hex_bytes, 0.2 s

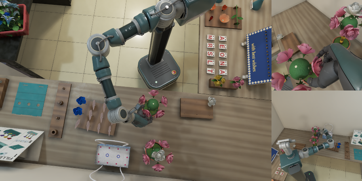R 59 974 101, 38 75 55, 56 28 -78, 41, tips 15 8 124, 16 85 125, 6 44 75, -10 40 66, -22 39 59. Base. Camera 1238, 0 97 22, 100 0 0

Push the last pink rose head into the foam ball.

7FB80580A80080080093B80080C8008007EB800800800800800800800800800800800800800
